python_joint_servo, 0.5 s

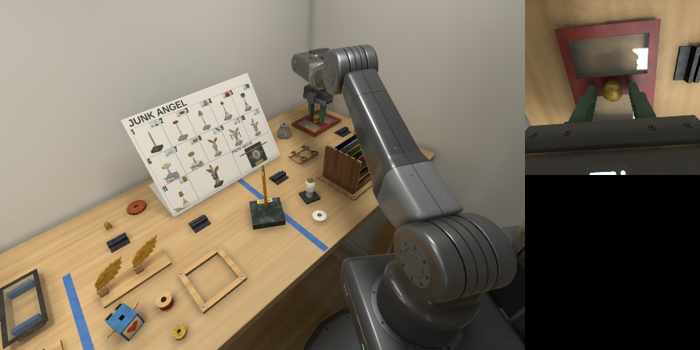R joints 83 77 21 0 82 61, 89 -764 885, 0 0 -100, -59 81 0, 44. Torso joints 479. Base. Camera 339 221 1454, -1 -76 -65, -100 7 -7
arm.servo_j([1.446, 1.340, 0.360, -0.003, 1.435, 1.065])
arm.gripper.move(0.044)
torso.move(0.479)
base.move(0.000, 0.000, 0.000)

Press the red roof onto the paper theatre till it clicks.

arm.servo_j([1.447, 1.345, 0.357, -0.003, 1.435, 1.065])
arm.gripper.move(0.009)
